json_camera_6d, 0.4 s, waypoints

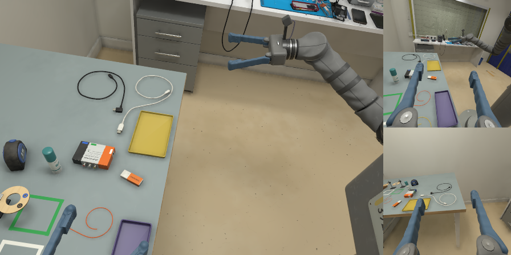R 127 -244 880, -99 -1 13, 9 -80 60, 124. L -144 175 464, 36 -58 73, 91 39 -14, 124. Camera 1500, 11 -63 -77
{"right": {"position": [0.127, -0.244, 0.880], "rotation": [-0.097, -0.602, -0.793, 0.087, -0.799, 0.595], "gripper": 0.124}, "left": {"position": [-0.144, 0.175, 0.464], "rotation": [0.201, -0.714, -0.670, 0.913, 0.385, -0.137], "gripper": 0.124}}

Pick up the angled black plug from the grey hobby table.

{"right": {"position": [0.002, -0.200, 0.869], "rotation": [-0.415, -0.564, -0.714, 0.054, -0.799, 0.599], "gripper": 0.084}, "left": {"position": [-0.137, 0.135, 0.529], "rotation": [0.570, -0.610, -0.551, 0.786, 0.601, 0.147], "gripper": 0.124}}
